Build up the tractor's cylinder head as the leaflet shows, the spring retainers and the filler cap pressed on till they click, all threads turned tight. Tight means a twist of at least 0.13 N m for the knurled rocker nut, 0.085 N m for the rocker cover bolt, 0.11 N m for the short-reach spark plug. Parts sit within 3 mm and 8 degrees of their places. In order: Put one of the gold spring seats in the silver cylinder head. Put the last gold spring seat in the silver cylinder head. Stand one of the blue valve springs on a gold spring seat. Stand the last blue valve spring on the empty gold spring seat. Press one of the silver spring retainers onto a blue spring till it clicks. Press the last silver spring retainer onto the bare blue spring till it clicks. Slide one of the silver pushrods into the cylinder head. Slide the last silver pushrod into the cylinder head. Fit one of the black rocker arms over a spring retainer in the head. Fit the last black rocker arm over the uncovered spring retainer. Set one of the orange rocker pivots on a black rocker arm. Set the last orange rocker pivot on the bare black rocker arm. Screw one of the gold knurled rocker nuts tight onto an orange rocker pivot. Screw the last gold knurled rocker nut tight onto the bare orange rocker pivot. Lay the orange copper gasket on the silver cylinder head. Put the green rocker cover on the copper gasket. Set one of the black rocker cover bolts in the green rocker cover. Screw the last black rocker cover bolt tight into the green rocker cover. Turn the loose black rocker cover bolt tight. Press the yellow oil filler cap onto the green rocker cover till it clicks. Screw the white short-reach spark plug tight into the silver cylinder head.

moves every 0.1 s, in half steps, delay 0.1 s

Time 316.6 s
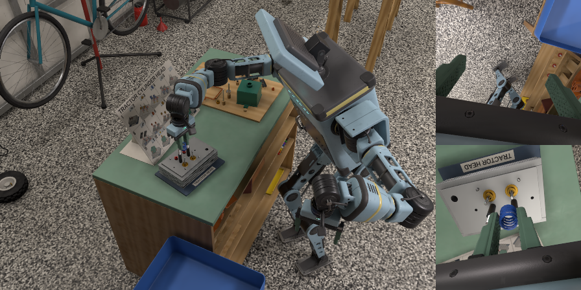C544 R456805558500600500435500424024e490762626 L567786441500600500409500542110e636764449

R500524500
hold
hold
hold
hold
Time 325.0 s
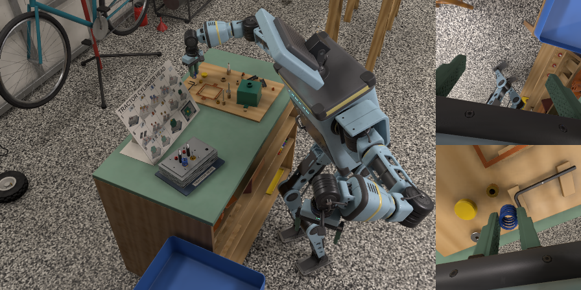C544 R459832721500600500435500424024e535766722 L567786442500600500409500542110e636764449

R521472399
R521472397
R519472398
R520474397
R518474396
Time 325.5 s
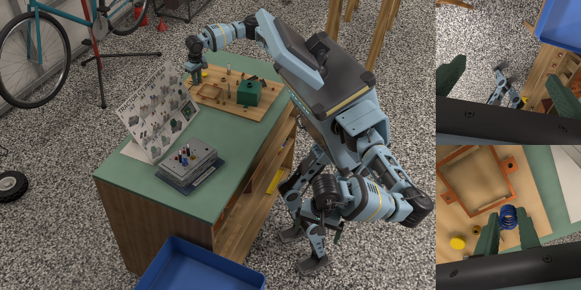C544 R464824691500600500435500424024e535765723 L567786442500600500409500542110e636764449

R519474398
R516472399
R514472399
R513472398e447510466
R510474399
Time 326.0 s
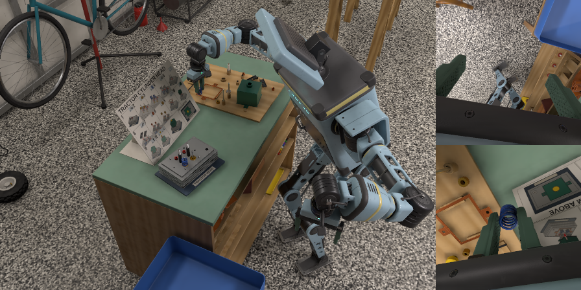C544 R468818667500600500435500424024e528768718 L567786442500600500409500542110e636764449

R506472397
R506474397
R504472398
R500472396
R497472397e436498424
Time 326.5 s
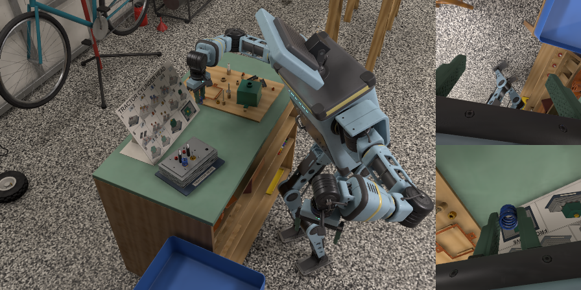C544 R470810639500600500435500424024e511771705 L567786442500600500409500542110e636764449

R495474398e441494419
R493472397e446484417
R492472395e452474414
R491472396e460464415
R489474400e465462413
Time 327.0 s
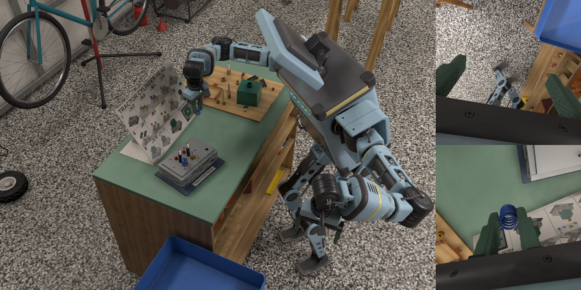C544 R468803611500600500435500424024e496768683 L567786442500600500409500542110e636764449

R489474400e471470407
R490474398e478466406
R488474397e485458405
R488482397e490470403
R488498402e496488405
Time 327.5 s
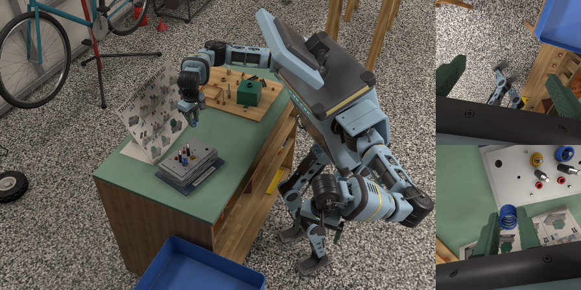C544 R465796584500600500435500424024e489758658 L567786442500600500409500542110e636764449

R490524413e500504416
R492554437
R494574460
R497564483
R500548496
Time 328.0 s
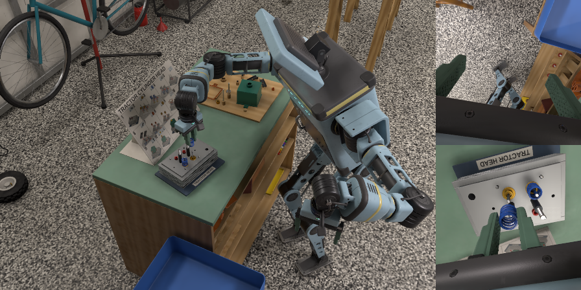C544 R463807566500600500435500424024e488761639 L567786441500600500409500542110e636764449

R500524500
hold
R500500500
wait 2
R502502501
R504508502
R502520501
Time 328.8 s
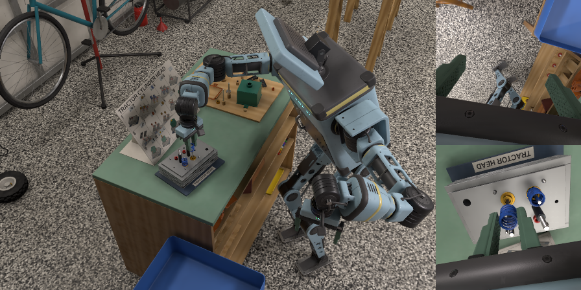C544 R463812566500600500435500424024e488764639 L567786442500600500409500542110e636764449

R500532500
R500536500
R500534500
R500526500
R500520500
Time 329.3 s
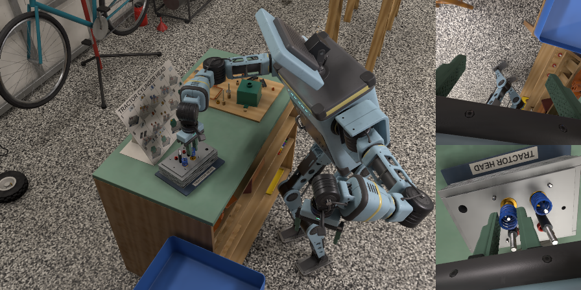C544 R463819566500600500435500424024e488768639 L567786442500600500409500542110e636764449

R500516500
R500514500
R500510500
hold
hold
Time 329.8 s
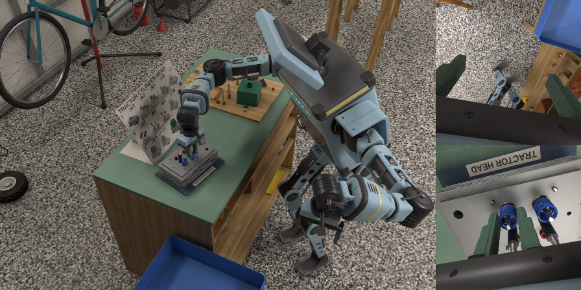C544 R464824566500600500435500424024e488771639 L567786442500600500409500542110e636764449

hold
hold
R500500500500500500510
hold
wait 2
R500492500e499488502
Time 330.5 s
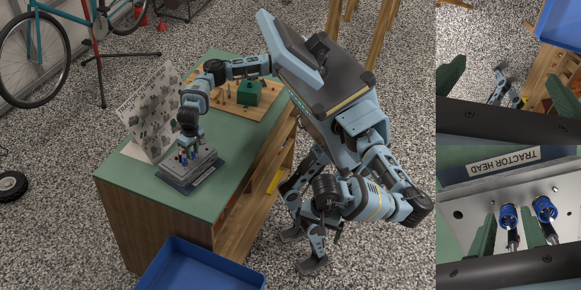C544 R464824566500600500435500424034e488771639 L567786442500600500409500542110e636764449

R500470500
R501442503
R501416507
R503408521500500500503
R506418545
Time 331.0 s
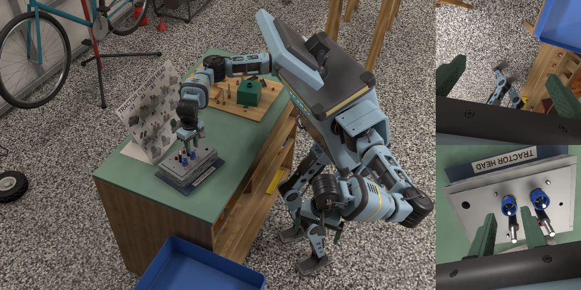C544 R464813567500600500435500424034e488765640 L567786442500600500409500542110e636764449

R509444570e500472566
R510474591e503486588
R513500605e508504601
R513516610e514514606
R514524608e522514603
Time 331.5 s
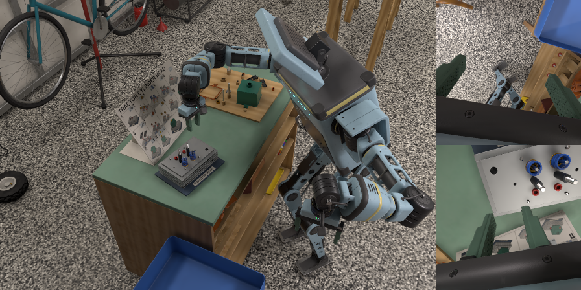C544 R466801589499600500435499424037e490760665 L567786442500600500409500542110e636764449

R514524608
R512522607
R513526605
R512524607
R512524607
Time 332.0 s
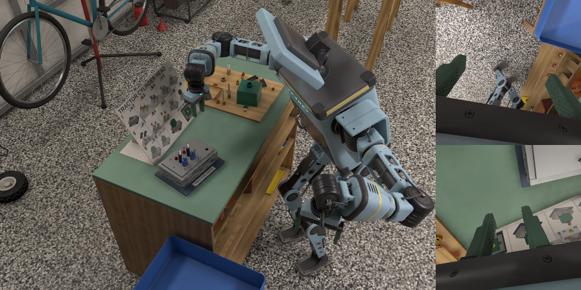C544 R470807618500600499435499424037e500764692 L567786442500600500409500542110e637763449

R509522608
R507522607
R505524608
R503524607
R500524608
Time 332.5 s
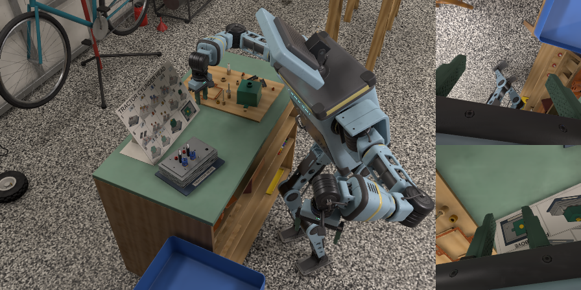C544 R472813644500600499435499424037e514766708 L567786442500600500409500542110e637763449

R498524607
R495524606
R492522607
R489522608
R489524608
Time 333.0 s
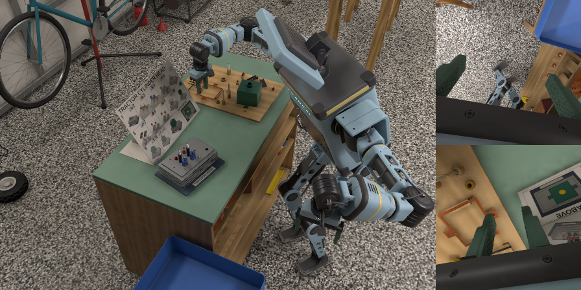C544 R471819673500600500435500424037e532765721 L567786442500600500409500542110e637763449

R488524607
R484522605e526502515
R483524607e520504509
R484524605e512502508
R483520607e505500504
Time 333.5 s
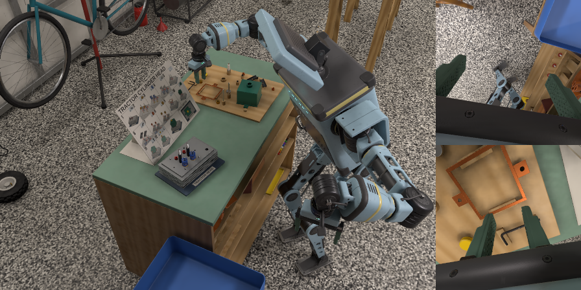C544 R468826702500600499435500424037e541765725 L567786442500600500409500542110e636764449

R483524607e496502500
R484524605e489504495
R482524604
R483524602
R485520593
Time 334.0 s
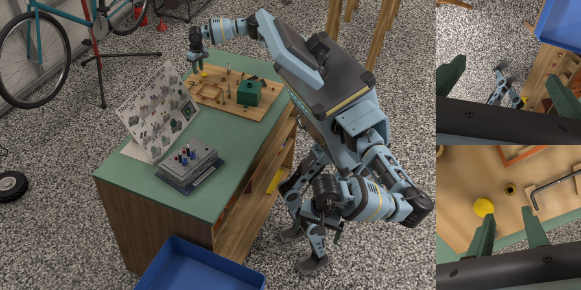C544 R463832733500600499435500424037e537766724 L567786442500600500409500542110e636764449

R487520571
R491524542
R496524518
R499514506
hold
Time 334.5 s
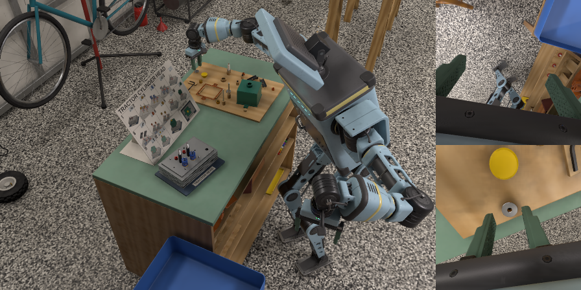C544 R461838747500600500435500424037e532768721 L567786442500600500409500542110e636764449

R499500497
hold
hold
hold
R498512499
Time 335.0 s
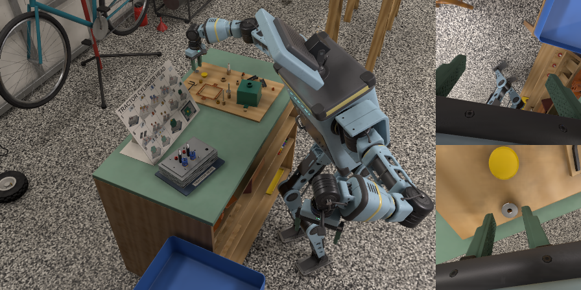C544 R461838747500600500435500424037e532768721 L567786442500600500409500542110e636764449

R497526496
R497530496
R500526500
hold
R502504501
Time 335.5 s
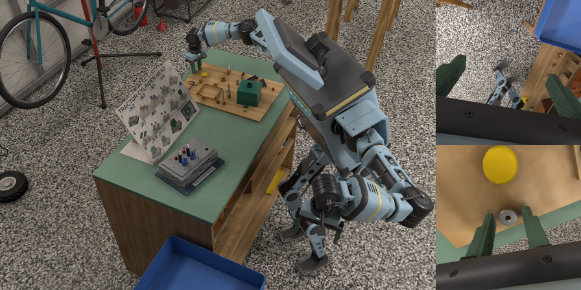C544 R460844746500600500435500424037e530769720 L567786442500600500409500542110e636764449

R500500500
R500500500500500500477
hold
hold
hold
hold
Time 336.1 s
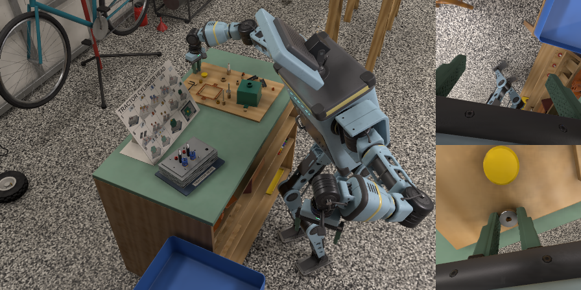C544 R460844746500600500435500424024e530770720 L567786442500600500409500542110e636764449

hold
R500480496
R500462485
R505460460
R509468434
R509472414
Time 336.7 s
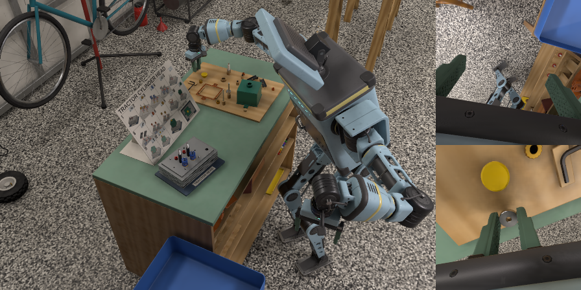C544 R461837738500600500435500424024e535767723 L567786442500600500409500542110e636764449

R511474401
R511476397
R512476395
R512476395
R511476397
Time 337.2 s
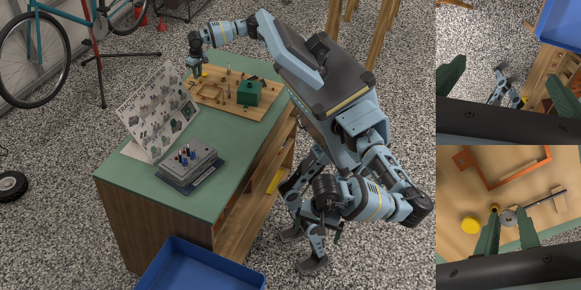C544 R464830711500600500435500424024e540765725 L567786442500600500409500542110e636764449

R511478397
R511478397
R511476397
R511476397
R509476396
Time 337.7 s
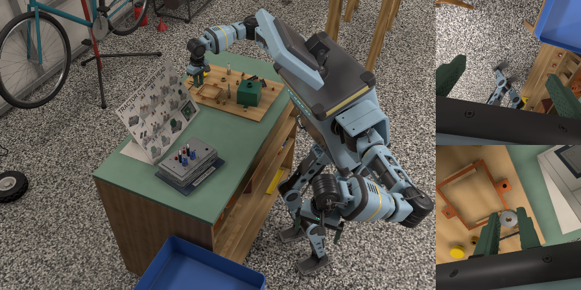C544 R467824683500600500435500424024e534766722 L567786442500600500409500542110e636764449

R506476397e450502474
R504476398e445498467
R502474397
R503476395
R498474395
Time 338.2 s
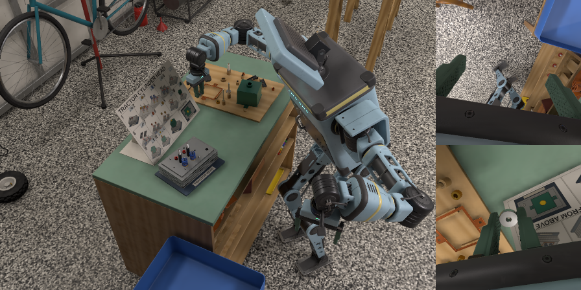C544 R468818658500600500435500424024e523766715 L567786442500600500409500542110e636764449

R495476396
R493478397e438492438
R492476395
R491474396
R488476397
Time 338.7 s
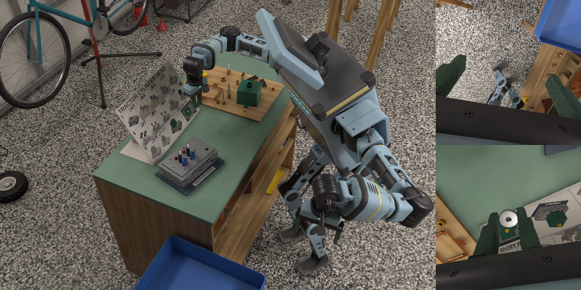C544 R466810627500600500435500424024e503765695 L567786442500600500409500542110e636764449

R486476398
R484476398
R484476398e462482407
R484476398e469478406
R484476398
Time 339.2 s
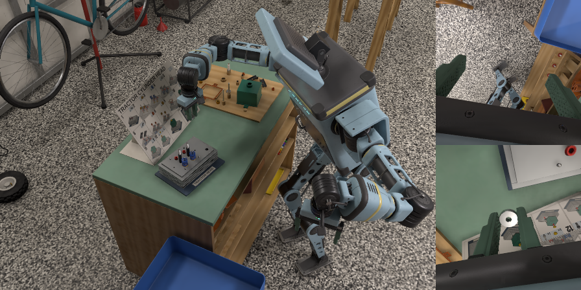C544 R462804602500600500435500424024e493763675 L567786442500600500409500542110e636764449

R486476398
R485476396
R484478398
R484484398
R485502405
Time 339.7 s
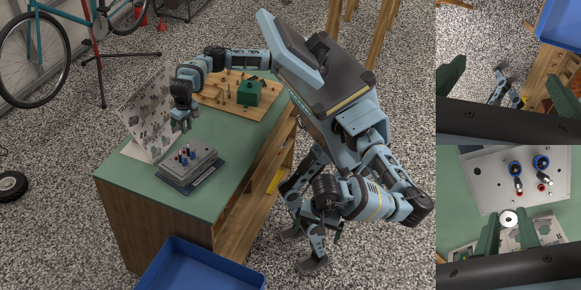C544 R458798572500600500435500424024e488758642 L567786442500600500409500542110e637763449

R486526412
R488556435e511518434
R492574461e506528463
R494568484
R498548495
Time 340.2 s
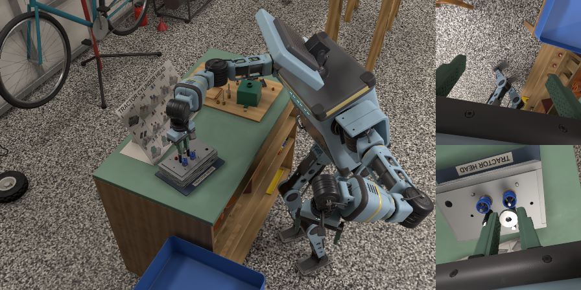C544 R455811557500600500435500424024e491763626 L567786441500600500409500542110e636764449

R500528500
hold
hold
hold
R500502500
R500504500
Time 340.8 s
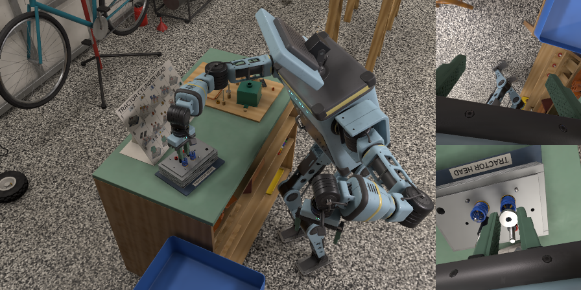C544 R455815557500600500435500424024e490765626 L567786442500600500409500542110e636764449

R502512501
R502516501
R500518500
R500518500
hold
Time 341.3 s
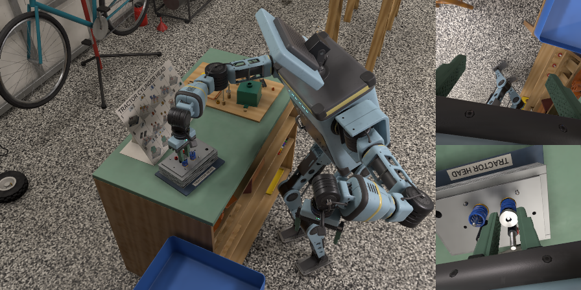C544 R456819557500600500435500424024e490767626 L567786442500600500409500542110e636764449

hold
hold
R499508502
R499516502
R499520502
R499524502
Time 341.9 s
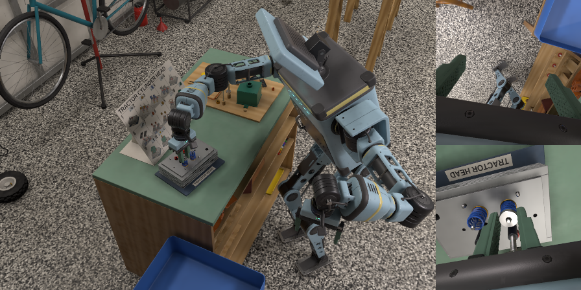C544 R456820557500600499435499424024e490768626 L568786442500600500409500542110e636764449

R499524502
hold
hold
R499516502
R499508502
R499500502
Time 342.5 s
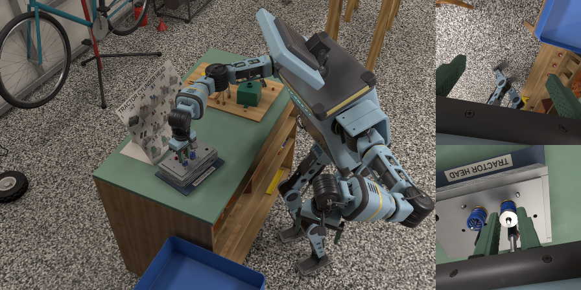C544 R456820557499600499435499424024e490768626 L568786442500600500409500542110e636764449

R499494502
hold
hold
hold
R499494502502500501510
hold
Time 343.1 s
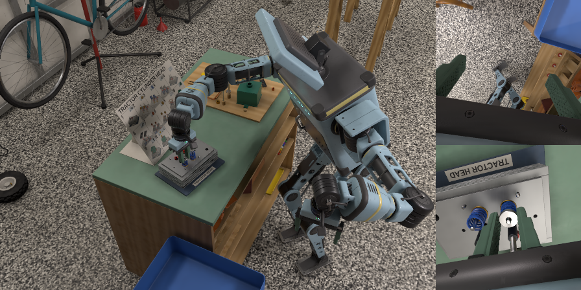C544 R456820557500600499435499424026e490768626 L567786441500600500409500542110e636764449

hold
R500500500501500498500
R500490500
R500470500
R501448503500502500503e500468504
